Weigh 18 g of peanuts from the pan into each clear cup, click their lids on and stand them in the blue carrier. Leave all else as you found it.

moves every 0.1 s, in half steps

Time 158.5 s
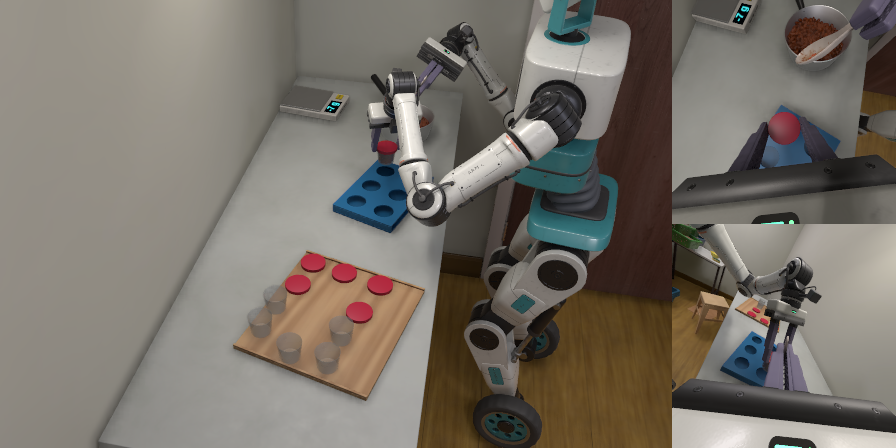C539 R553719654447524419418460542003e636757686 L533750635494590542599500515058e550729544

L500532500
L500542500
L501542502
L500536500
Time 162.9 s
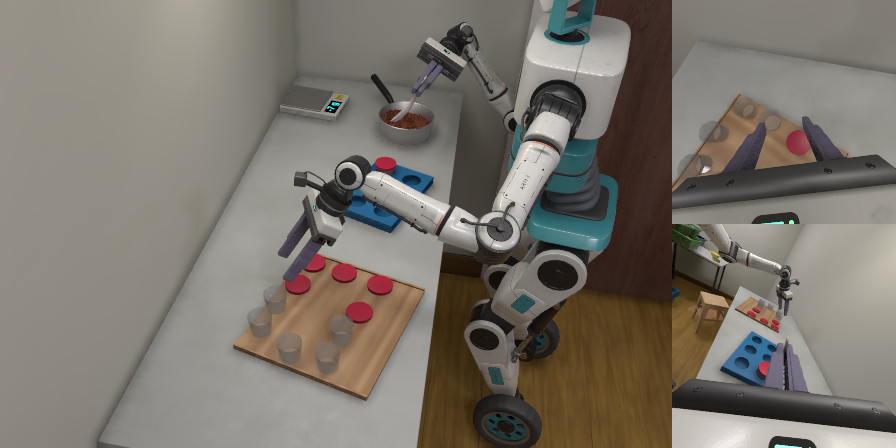C539 R553719654447524419418460542003e636757686 L470752515447584488477500597068e574712496

L457500409499464504500
L457500410497464503500
L458498414497466503500
L464498425499470504500
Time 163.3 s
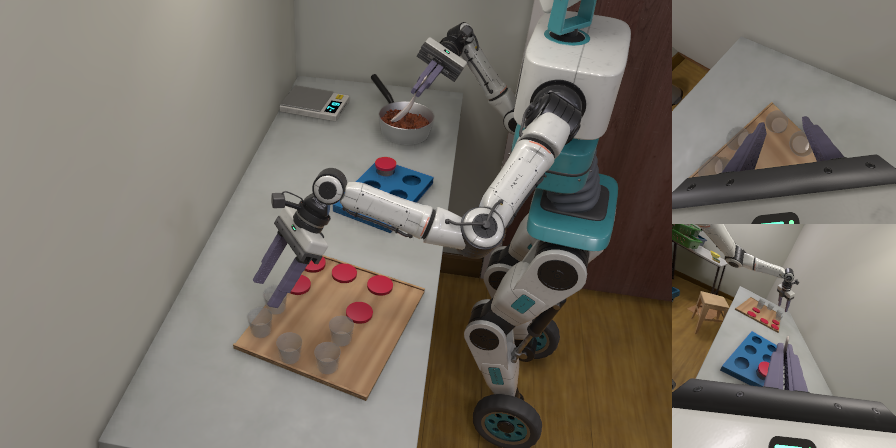C539 R553719654447524419418460542003e636757686 L462752498451583475455500589068e567713501

L474498445499478504500
L484498467499486502500
L492498486
L497500497498498501500
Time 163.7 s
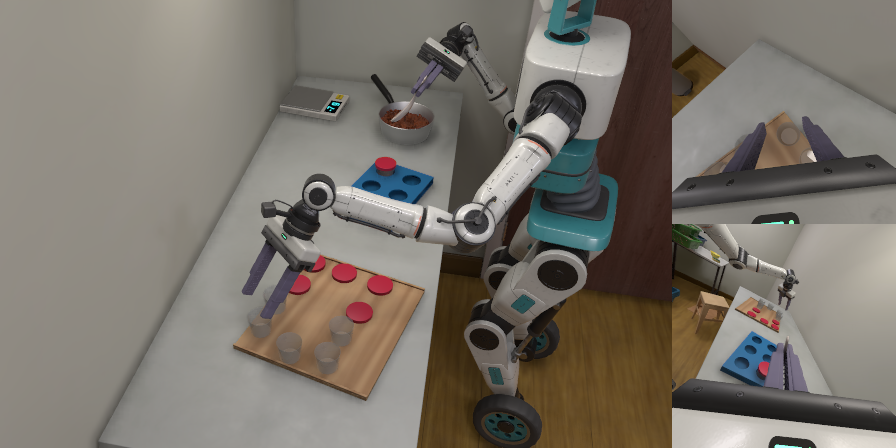C539 R553719654447524419418460542003e636757686 L458751490452582469445500583068e563712504

hold
hold
hold
hold
L496506501
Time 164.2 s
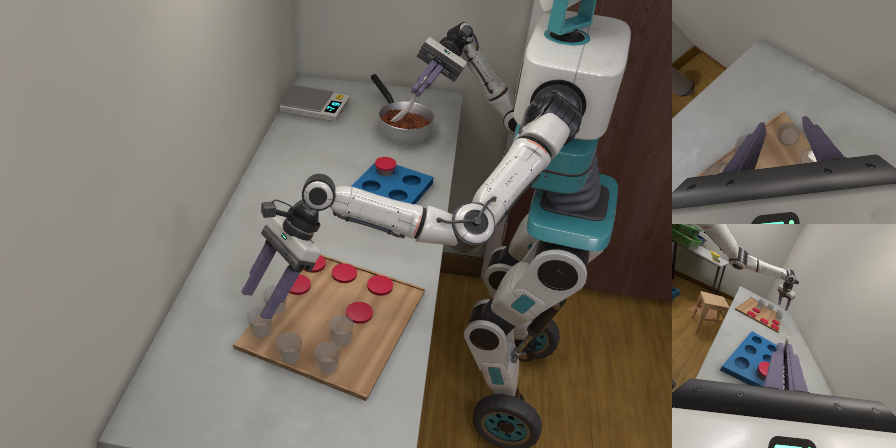C539 R553719654447524419418460542003e636757686 L458752490453582468445500583068e563713504

L492516500
L490530501
L492542500
L498548499
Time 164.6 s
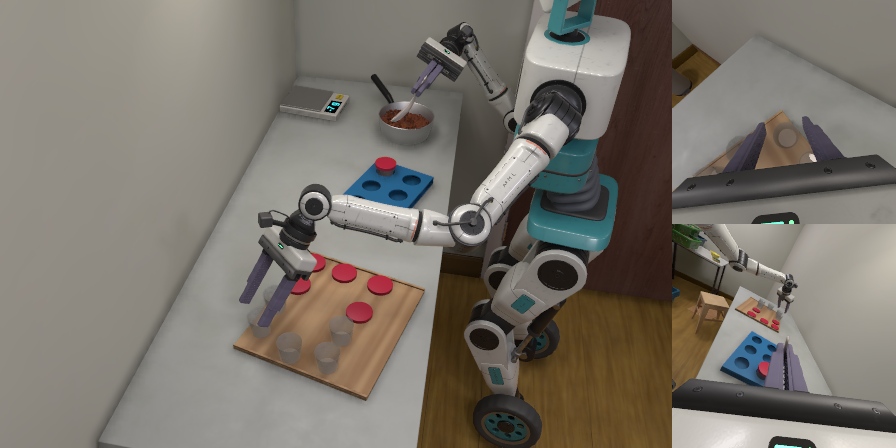C539 R553719654447524419418460542003e636757686 L456758490453582468445500583068e562715506

L500548500
L500538500
L500524500
hold
